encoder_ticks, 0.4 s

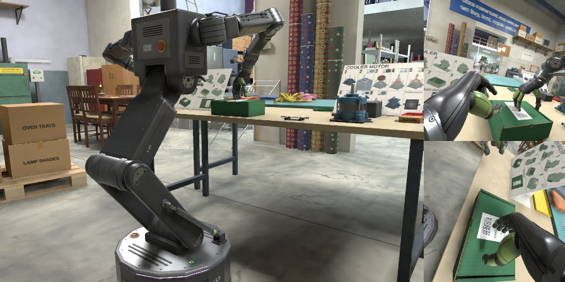R joints 103 16 -122 80 119 -41 -21, 517 -8 885, -6 -19 -98, 31 93 -20, 70, tips 15 4 124, 21 89 126, 4 89 125, -12 90 121, -28 92 108. L joints 65 81 -102 122 92 30 26, 444 199 962, 39 -83 -40, -84 -15 -51, 12, tips 15 -28 125, 15 -65 125, 7 -44 74, -10 -40 66, -21 -39 59. Torso joints 395. Base. Camera -943 -1033 968, 75 63 -18, 64 -77 -1
3225,2225,658,2957,3401,1582,1808,70,15,4,124,21,89,126,4,89,125,-12,90,121,-28,92,108,2792,2969,884,3441,3092,2392,2341,12,15,-28,125,15,-65,125,7,-44,74,-10,-40,66,-21,-39,59,395,0,0,2048

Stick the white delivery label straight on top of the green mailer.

3263,2244,636,3058,3358,1618,1892,70,15,5,124,21,89,126,4,90,125,-13,90,122,-27,92,109,2792,2969,884,3441,3092,2392,2341,12,15,-28,125,16,-64,125,7,-44,74,-10,-40,65,-21,-39,59,396,0,0,2048
